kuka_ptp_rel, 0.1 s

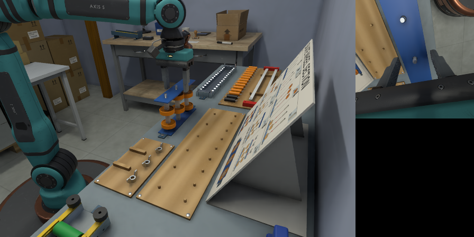R joints -24 -6 105 0 82 -63, 544 215 122, 0 0 -100, -100 5 0, 61. Camera 869 -404 397, -41 77 -49, 90 43 -6

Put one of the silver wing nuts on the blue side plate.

PTP_REL {A1 0.64, A2 -0.14, A3 -0.58, A4 -0.01, A5 0.72, A6 5.40}
GRIP(59.7)
